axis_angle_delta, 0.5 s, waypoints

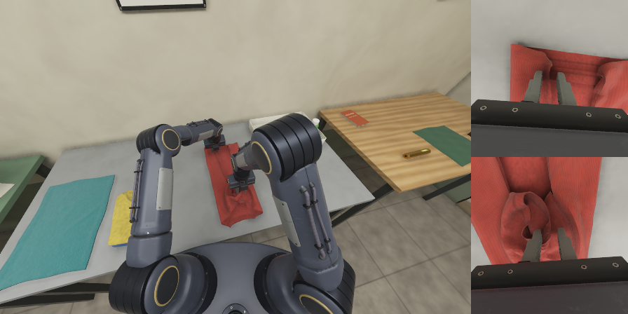R 408 -24 36, 0 0 -100, 27 -96 0, 24. L 678 121 24, 26 8 -96, 27 -96 -1, 22. Base. Head 0 50. Camera 51 1 708, 64 0 -77, 0 -100 0

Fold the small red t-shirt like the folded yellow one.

right position: 0.1 -0.5 0.3; rotation: 0.14 -0.99 0.05 0.1
left position: 0.3 -1.1 0.3
base: 0.0 0.0 0.0
head: 0.1 -0.2
